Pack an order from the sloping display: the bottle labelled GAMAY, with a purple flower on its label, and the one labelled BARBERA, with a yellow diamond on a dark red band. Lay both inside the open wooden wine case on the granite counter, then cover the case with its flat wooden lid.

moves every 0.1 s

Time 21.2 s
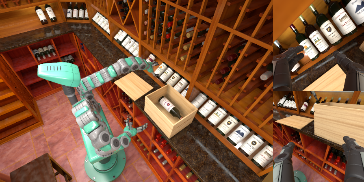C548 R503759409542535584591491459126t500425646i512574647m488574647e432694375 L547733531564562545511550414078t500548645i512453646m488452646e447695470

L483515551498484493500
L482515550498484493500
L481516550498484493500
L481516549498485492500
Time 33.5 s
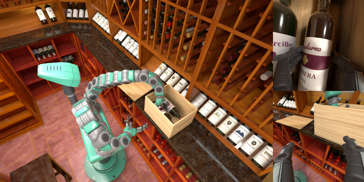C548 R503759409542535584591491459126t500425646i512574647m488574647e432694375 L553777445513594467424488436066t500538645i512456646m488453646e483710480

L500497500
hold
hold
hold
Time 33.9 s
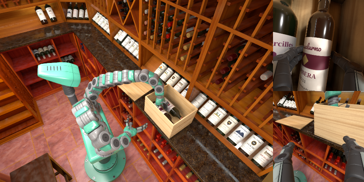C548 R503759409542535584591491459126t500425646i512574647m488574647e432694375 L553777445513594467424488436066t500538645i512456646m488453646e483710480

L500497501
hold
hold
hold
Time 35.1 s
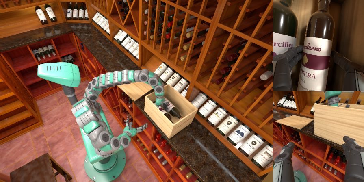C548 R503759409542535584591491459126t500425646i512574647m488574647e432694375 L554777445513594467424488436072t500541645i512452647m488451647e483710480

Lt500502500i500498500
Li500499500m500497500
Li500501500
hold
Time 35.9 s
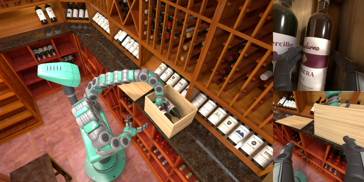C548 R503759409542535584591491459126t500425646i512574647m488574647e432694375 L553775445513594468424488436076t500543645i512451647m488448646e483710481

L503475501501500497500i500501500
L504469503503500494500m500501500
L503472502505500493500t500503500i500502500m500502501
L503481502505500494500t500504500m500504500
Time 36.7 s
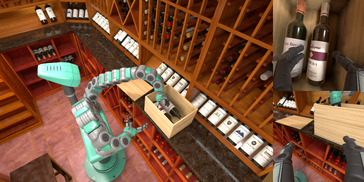C548 R503759409542535584591491459126t500425646i512574647m488574647e432694375 L555763446523594474424500435076t500547645i512453647m488453646e479705480

L499500500500500500500
hold
hold
R500507492 L501496501502500497500t500496500i500505500m500505500
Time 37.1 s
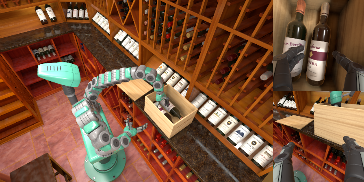C548 R503759409542535584591491459126t500425646i512574647m488574647e432694375 L555763446522594474424500435076t500547645i512454647m488454646e479705480

R500514484 L502489501504500494500t500491500i500511500m500511500
R501519477500501500500 L502476500506500491500t500490500i500512500m500512500
R501522473 L501464501508500489500t500488500i500512500m500512500
R501525471500501500500 L498453499508500487500t500489500i500512500m500512500
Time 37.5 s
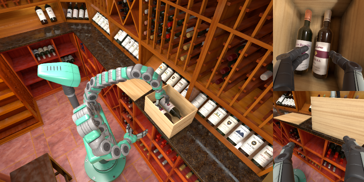C548 R503768399542535584590491458126t500425646i512574647m488574647e435697363 L556752447535592483425516436050t500534645i512467647m488467647e473700476

R500525472500501500500 L495448497508500487500t500489500i500512500m500512500
R501524471 L492447496508500489500t500488500i500512500m500512500
R501524471499502500500 L490451500508500492500t500488500i500512500m500512500e492491502
R501525471 L489466517506499495500t500497499i500503499m500502499e485488504
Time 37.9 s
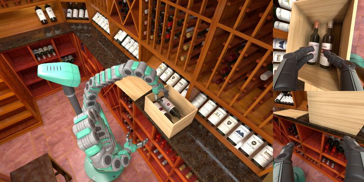C548 R504778387544534583590491457126t500425646i512574647m488574647e438703348 L553730447548587493428534439022t500520645i512481647m488481647e466694473

R501524472 L489481535505499497500t500499500i500501500m500501500e474484503
R500523472499501501500 L488492546505499499500t500496500i500503500m500504500e471483503
R500524472 L488499550504500501500t500487496i500510497m500510497
R501524472499502500500e507516471 L487505552503499503500t500499500i500501500m500501500
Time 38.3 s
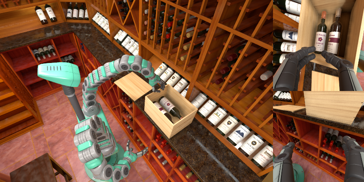C548 R504788375544535583589491456126t500425646i512574647m488574647e441710334 L548728466549587498429538441010t500513643i512486645m488486645e455687475

R501525472 L487507551503499503500t500499500i500501500m500501500
R501524471 L488508551504499502500t500490496i500508497m500509497
R501525471 L487510551504498502500t500499500i500501500m500501500
R501525471499502501500 L487513550504498503500t500492497i500507498m500507498
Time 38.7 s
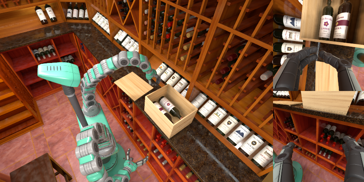C548 R505798363546535582589490455126t500425646i512574647m488574647e443718321 L542732487546589502429539441004t500510643i512489645m488489645e449684479

R501525472 L487515549504498503500t500507503i500495502m500495502
R501525471 L486516549504499502500t500506503
R501525471500501500500 L486517548503499501500i500495502
R501525471500502500500 L485519548504498502500
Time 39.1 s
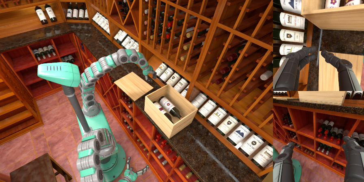C548 R505809351547534581588491453126t500425646i512574647m488574647e445728309 L536739508544590507429539442012t500515645i512486646m488486646e445683484

R501524472 L485521548504498502500m500499501
R501524472 L485521547504498502500
R501523473499501500500e506519479 L484521546504498502500
R501520477e505517483 L483520546504498501500
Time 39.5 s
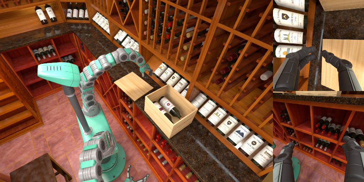C548 R506819339548535580587491452126t500425646i512574647m488574647e446737299 L529747527542590512429541442013t500516645i512485646m488485647e443684491

R500516482e503513487 L482521546504498501500e496504513
R500509490e501507493 L482521545504498501500e496505513
R500503497500501500500e500502498 L481521545504498500500
Re500499501 L480521544504498500500
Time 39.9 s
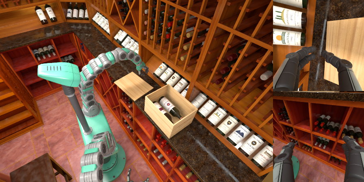C548 R506822335549535580587491451126t500425646i512574647m488574647e447741295 L521756546541590517431543442013t500516645i512485646m488485647e441685498

L480520544505498501500
L479522544505498501500
L479521543505498500500
L478521544505498500500
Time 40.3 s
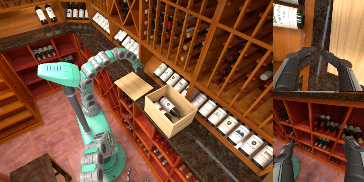C548 R506822336549535580587491451126t500425646i512574647m488574647e447741295 L512765565540589524432546443013t500516645i512485646m488485647e438687507

L477522543505498500500
L478520540505498500500
L479519536504498500500
L483515528504498500500
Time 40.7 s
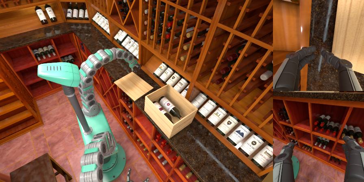C548 R506822336549535580587491451126t500425646i512574647m488574647e447741295 L503774581539587529433549444013t500516645i512485646m488485647e435689517

L488510520
L494504511502499500500
hold
hold
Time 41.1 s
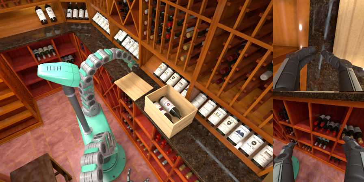C548 R506822336549535580587491451126t500425646i512574647m488574647e447741295 L500776585539587532433550445013t500516645i512485646m488485647e434690520

hold
L503508502
L505516504
L504521503
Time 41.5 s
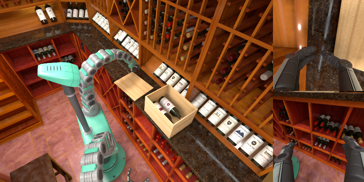C548 R506822336549535580587491451126t500425646i512574647m488574647e447741295 L502780586539587532433550445013t500516645i512485646m488485647e435692521

L500519500
L491513494
L482506488
L477501484
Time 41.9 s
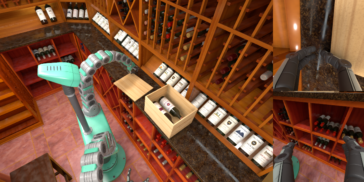C548 R506822336549535580587491451126t500425646i512574647m488574647e447741295 L497784583539586532433550445011t500513645i512485646m488485647e434693521

L476500483t500503501
L476501484t500504501
L477500485
L479500486t500505502
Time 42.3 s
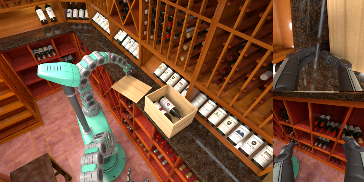C548 R506822336549535580587491451126t500425646i512574647m488574647e447741295 L487784576539586532434550445012t500515645i512485646m488485647e425691515

L482501488t500505501
L489501493
L496501497t500505502
Lt500506502
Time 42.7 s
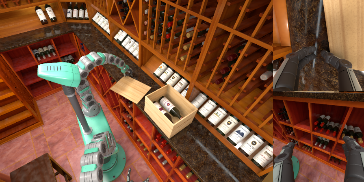C548 R506822336549535580587491451126t500425646i512574647m488574647e447741295 L484784573539587532433550445012t500514645i512485646m488485647e420690511

hold
Lt500506502
Lt500506502
Lt500507502e495499507
Le491499511
Le490499512
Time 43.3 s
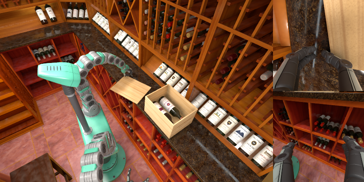C548 R506822336549535580587491451126t500425646i512574647m488574647e447741295 L484784573538587531433550445014t500516645i512485646m488485647e418690514

Le491500511
Le491501511
Le491501512
Le491501512
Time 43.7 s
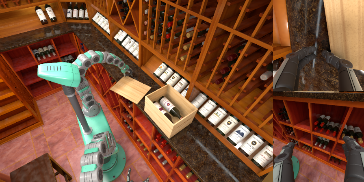C548 R506822336549535580587491451126t500425646i512574647m488574647e447741295 L484784573538587531433550445014t500517646i512485646m488485647e414690518

Le492502511
Le492502511
Lt500505502e492503512
Le491504512
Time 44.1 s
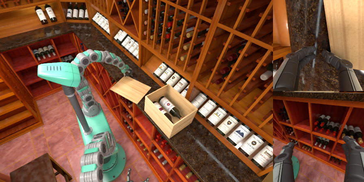C548 R506822336549535580587491451126t500425646i512574647m488574647e447741295 L484784573538587531433549445014t500517646i512485646m488485647e411690523

Lt500504502e492504512
Lt500504501e492505513
Le491506513
Le491506514
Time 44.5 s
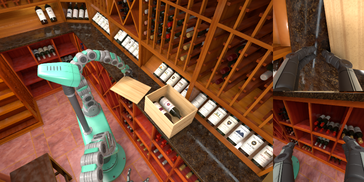C548 R506822336549535580587491451126t500425646i512574647m488574647e447741295 L484784573538587531433549445014t500517646i512485646m488485647e407692528

Le491507514
Lt500504501e491508515
Le491510515
L500501502e491511516
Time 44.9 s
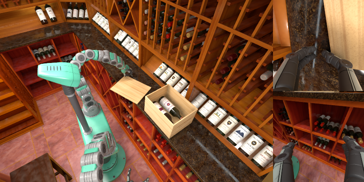C548 R506822336549535580587491451126t500425646i512574647m488574647e447741295 L484784573539587531433550445014t500517646i512485646m488485647e402695534

Lt500505501i500499500m500499500e491512517
L501494504t500511501i500493500m500493500e492509514
L502484505t500513500i500492500m500492499e495502508
L501478495502498499500t500508500m500494500e496492492
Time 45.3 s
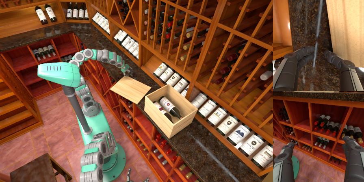C548 R506822336549535580587491451126t500425646i512574647m488574647e447741295 L484781574539587531433550445028t500526646i512480646m488480647e399699540

L498479477503497498500t500500499
L494485461504495497500t500496499
L492493452505494496500m500499500
L491499448505494496500t500498500
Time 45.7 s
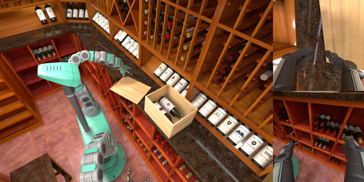C548 R506822336549535580587491451126t500425646i512574647m488574647e447741295 L482774560540583539439556444031t500525645i512477646m488478647e397691523

L489502446505494496500e495492443
L490500450504495495500
L492501455503496496500
L494499459503496497500
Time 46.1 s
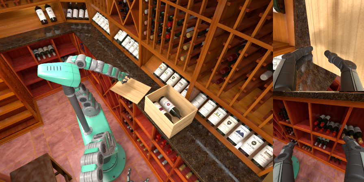C548 R506822336549535580587491451126t500425646i512574647m488574647e447741295 L478775540541577548447563444030t500524645i512477646m488477647e395689500

L494500461503496497500
L494501463502496497500
L494500465502496497500
L494500465503496498500e497503476
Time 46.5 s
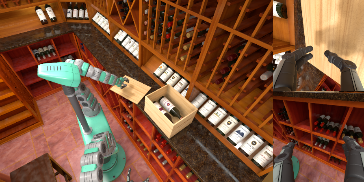C548 R506822336549535580587491451126t500425646i512574647m488574647e447741295 L476775524542573554453568444030t500524645i512477646m488477647e393690485

L494500464503496498500
L494500463503496498500
L494500461503495497500
L492501459504495497500
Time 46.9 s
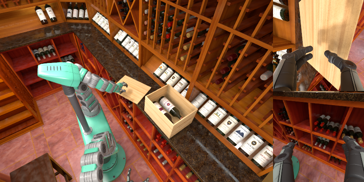C548 R506822336549535580587491451126t500425646i512574647m488574647e447741295 L473775509541569560459573445030t500524645i512477646m488477647e392692473

L493505458504495497500
L493515462505494496500e507514457
L495524473505493496500e515516462
L499529490505494497500e523515474
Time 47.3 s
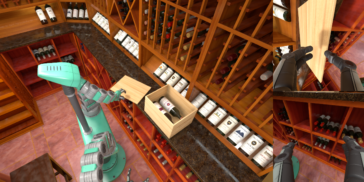C548 R506822336549535580587491451126t500425646i512574647m488574647e447741295 L471780494540561568469579447030t500524645i512477646m488477647e394698456

L505524506503496498500e524510488
L510513517e518506499
L512504521e512502506
L512500520e509500507
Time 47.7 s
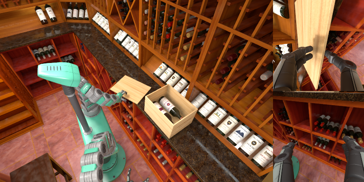C548 R506822336549535580587491451126t500425646i512574647m488574647e447741295 L474786499539559571472581448030t500524645i512477646m488477647e402701454

L508500516e506500505
L504500508
Lt500499500
hold
Lt500498500
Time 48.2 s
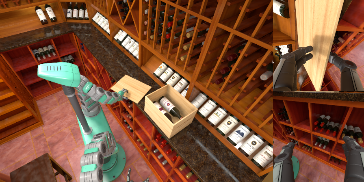C548 R506822336549535580587491451126t500425646i512574647m488574647e447741295 L476786503539559571472581448031t500525646i512477646m488477647e403701455

Lt500499500i500505500m500505500
hold
Li500505500m500505500
Li500505500m500505500
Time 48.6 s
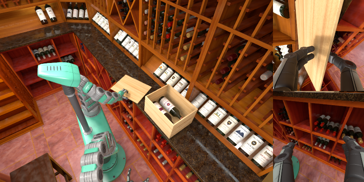C548 R506822336549535580587491451126t500425646i512574647m488574647e447741295 L476786503539559571472581448026t500525646i512482646m488482647e403701455

Li500505500m500505500
Li500505500m500505500
Li500505500m500505500
Li500505500m500505500
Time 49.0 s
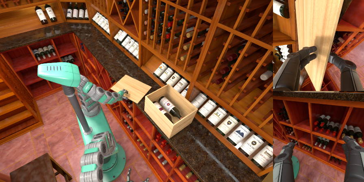C548 R506822336549535580587491451126t500425646i512574647m488574647e447741295 L476786503539559571472581448020t500525646i512488647m488488647e403701455

Li500505500m500505500
Li500505500m500506500
Lt500493498i500504498m500504498
Lt500480492i500513493m500513493
Lt500469485i500522488m500522488
Lt500468484i500525486m500526486
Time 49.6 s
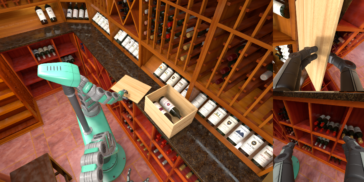C548 R506822336549535580587491451126t500425646i512574647m488574647e447741295 L476786503539558571472581449013t500520644i512490646m488490647e403702454

Lt500471486i500526485m500526485
Lt500473487i500527485m500527485
Lm500527484
hold
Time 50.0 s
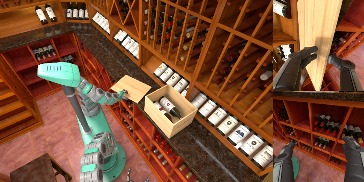C548 R506822336549535580587491451126t500425646i512574647m488574647e447741295 L476786503540556573473583451011t500518643i512490646m488490647e403703453

hold
L500493500499500500500
L500485501502500499500
L501476501505500498500
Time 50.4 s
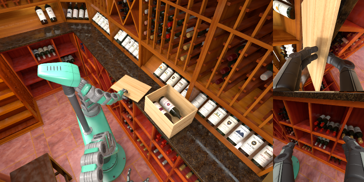C548 R506822336549535580587491451126t500425646i512574647m488574647e447741295 L476782503541552575475585454007t500516643i512492646m488492645e401703452

L501471502507499496500e492493505
L502466504509499495500e494492507
L503465505510500494500e496493507
L504464507511500493500t500477489i500524486m500524487e497495504
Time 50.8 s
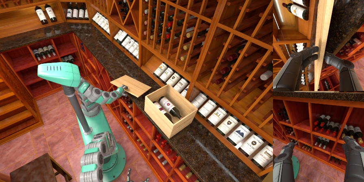C548 R506822336549535580587491451126t500425646i512574647m488574647e447741295 L477768506544539581481592466003t500514641i512494645m488493645e398700454

L506465508512500493500e499497504
L506465511513500493500t500480491i500525485m500526485e501499502
L507467512512500493500t500481492i500526484m500527483e500503496
L508468514512499494500e501504495
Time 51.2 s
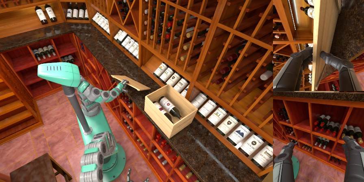C548 R506822336549535580587491451126t500425646i512574647m488574647e447741295 L480754511547521586490598481001t500511640i512493647m488492647e398699455

L509466514511499494500t500484494i500527482m500529481e503503496
L512461512508498496500e505496500
L514456508506497497500t500486496i500529480e507491503
L517454502505497498500e509488503
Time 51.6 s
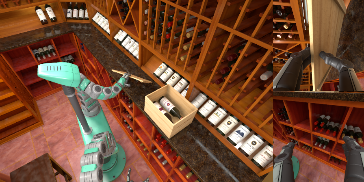C548 R506822336549535580587491451126t500425646i512574647m488574647e447741295 L485737515544512589494599490001t500510639i512492647m488492647e400697457

L519454496505499499500e510489500
L521455489505500499500e510490496
L523458482505502499500t500486496i500530479m500530480e511492493
L525463476504503499500e512494489
